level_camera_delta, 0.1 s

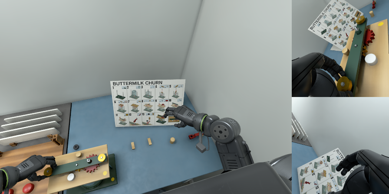R 106 502 275, -32 91 28, -68 -43 59, 42, tips 13 12 105, 20 67 106, 5 66 105, -8 34 55, -18 33 50. L -371 585 102, 1 100 0, -51 0 -86, 29, tips 14 -18 105, 20 -61 106, 5 -59 105, -8 -33 53, -18 -33 48. Base. Camera 810, 0 79 62, 100 0 0

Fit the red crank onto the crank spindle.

R500500500500500500501t500500500i500500500r500500500l499500499 L500500500501494500492t498496500i500505499m500503500r499500502l500500502 B500500500
